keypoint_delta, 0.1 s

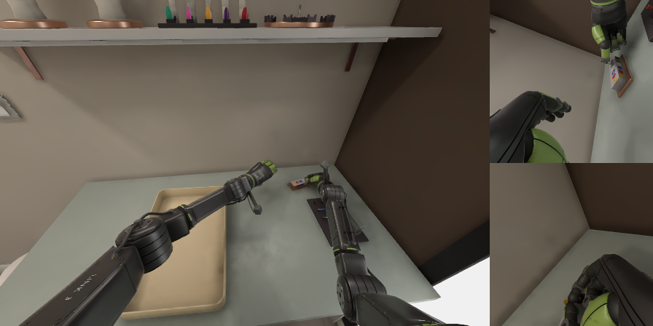R 298 569 612, -48 53 70, 85 9 51, 0, tips 17 37 106, 19 53 107, 7 44 68, -10 41 61, -21 40 55. L 85 533 570, 13 71 69, -80 49 -35, 96, tips 15 12 123, 21 -106 124, 4 -106 125, -13 -107 122, -28 -104 102. Base. Head -8 38. Camera 609, 0 62 78, 100 0 0

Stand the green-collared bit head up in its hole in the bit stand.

R500503500t500501499i500499500m500500500r500500500l500500500 L500500500m500500500
